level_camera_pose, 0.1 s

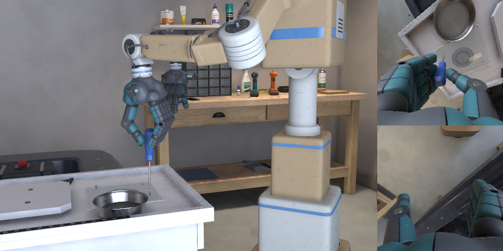R -62 228 2004, 0 100 0, -47 0 -89, 156, tips 0 -96 181, 43 93 184, 14 93 184, -14 93 184, -43 93 184. L -119 227 1207, 8 100 1, -97 8 23, 19, tips 0 27 179, 43 -18 184, 14 -18 184, -14 -19 184, -43 -18 183. Camera 415, 0 16 99, 100 2 0
R484557751500600500453500411156t500500500i500500500m500500500r500500500l500500500 L470557552508600501403508523019t500500500i500500500m500500500r500500500l500500500

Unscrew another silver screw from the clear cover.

L470557551508600498408508538005t500479492i500510496m500510497r500510497l500510497
